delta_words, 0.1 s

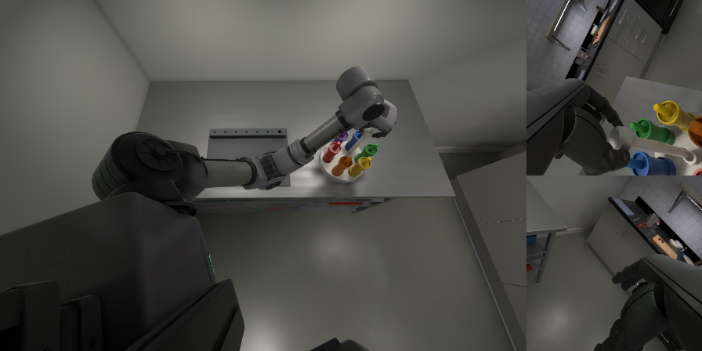R 444 388 -297, 0 100 0, 93 0 36, 96, tips 15 -12 123, 26 105 124, 5 106 125, -16 106 122, -40 102 103. L 356 508 356, 22 94 26, -91 10 39, 16, tips 14 -23 124, 22 -64 126, 5 -45 64, -12 -42 56, -28 -40 51. Base. Head 69 69. Camera 1613, 0 93 36, 100 0 0

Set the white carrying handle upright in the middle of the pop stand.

L down 1 tipaway 0 close 15t502488497i499511496m500500500r500500500l500500501
